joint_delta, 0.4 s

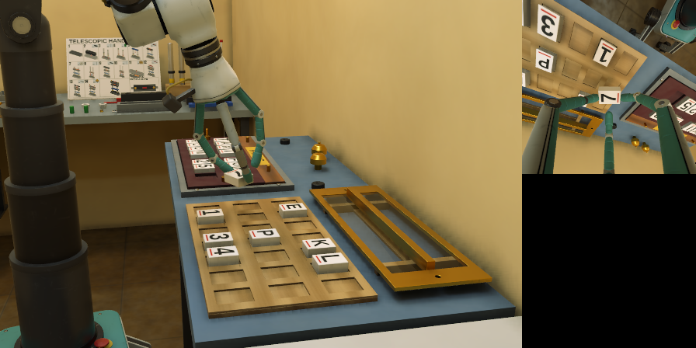R joints 18 90 -79 131 13 -36 4, 336 -362 81, 35 11 -93, 18 97 18, 39, tips 0 -28 200, 25 16 200, -18 10 198. Torso joints 525. Base. Camera 26 -1263 360, 34 90 -29, 94 -35 0

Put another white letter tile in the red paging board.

R568418484539678474055485t500507499i493490497m500500501 B500500500
